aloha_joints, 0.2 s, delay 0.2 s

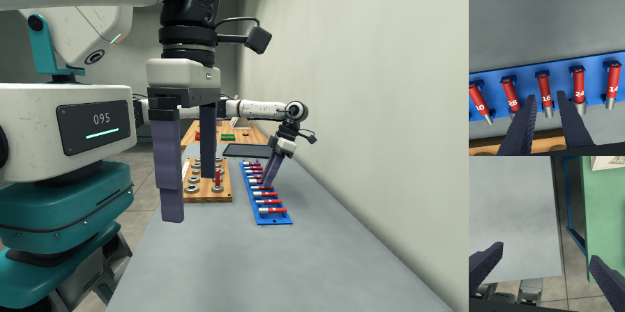R joints 120 37 -91 98 116 -104 64, 420 -160 226, 0 0 -100, 0 -100 0, 128. L joints 92 40 -91 61 -77 107 38, 502 311 49, -33 -9 -94, 26 -96 0, 31. Torso joints 332. Base. Camera 534 -454 367, -18 94 -29, 98 19 2
[1.607, 0.695, -1.586, 1.068, -1.338, 1.869, 0.672, 0.24, 2.090, 0.645, -1.580, 1.704, 2.030, -1.807, 1.112, 1.00, 0.332, 0.000, 0.000, 0.000]

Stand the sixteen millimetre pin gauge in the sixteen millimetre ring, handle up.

[1.567, 0.697, -1.593, 1.069, -1.352, 1.826, 0.662, 0.24, 2.089, 0.645, -1.581, 1.704, 2.030, -1.807, 1.112, 1.00, 0.332, 0.000, 0.000, 0.000]
